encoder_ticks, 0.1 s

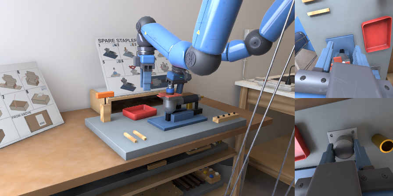R joints -20 24 63 -4 -77 22, 594 -50 102, 19 -1 -98, -3 -100 0, 43. L joints -4 11 100 0 -112 71, 494 187 198, 0 0 -100, 92 -39 0, 45. Torso joints 845. Base. Camera -310 746 419, 79 -56 -27, -57 -82 2
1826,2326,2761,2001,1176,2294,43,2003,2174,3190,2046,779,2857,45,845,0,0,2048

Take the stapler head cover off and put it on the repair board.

1826,2335,2703,2000,1228,2300,33,1973,2152,3213,2049,784,2996,45,845,0,0,2048
